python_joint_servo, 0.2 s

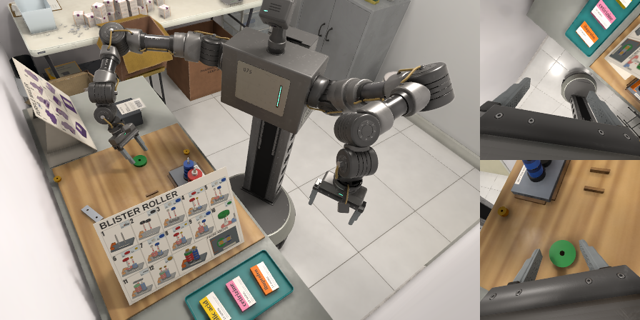R joints 100 64 -122 100 -46 30 -143, 466 -356 59, -4 57 -82, 100 7 0, 73. L joints -29 140 31 103 -69 39 137, 479 415 315, 0 0 -100, 0 -100 0, 110. Torso joints 734. Base. Camera 1083 397 1090, -60 -28 -75, -50 86 8
right.servo_j([1.747, 1.109, -2.137, 1.752, -0.806, 0.516, -2.499])
right.gripper.move(0.073)
left.servo_j([-0.510, 2.447, 0.548, 1.801, -1.210, 0.674, 2.394])
left.gripper.move(0.110)
torso.move(0.734)
base.move(0.000, 0.000, 0.000)

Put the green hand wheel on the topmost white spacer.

right.servo_j([1.733, 1.105, -2.138, 1.744, -0.796, 0.513, -2.504])
